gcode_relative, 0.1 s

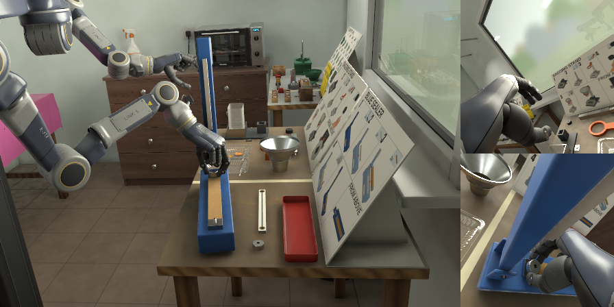R 496 55 85, 0 0 -100, 94 -33 0, 21, tips 14 28 125, 24 63 126, 7 64 126, -10 41 66, -21 39 59. L 452 380 273, 68 18 -71, -68 -18 -71, 48, tips 15 -15 124, 24 -78 125, 6 -79 125, -10 -40 66, -21 -39 59. Base. Camera 511 -1008 554, 3 93 -37, 100 -6 -7

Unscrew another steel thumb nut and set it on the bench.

T1 G91 G1 X0.0 Y0.0 Z0.0 A0.1 B0.2 C9.5 S4.9
T1 M100 (thumb) 0.1 4.8 -1.3
T1 M100 (index) -0.8 -2.8 -1.3
T1 M100 (middle) -0.9 1.1 -2.1
T1 M100 (ring) 0.0 0.0 -1.1
T1 M100 (little) -0.1 0.5 -1.0
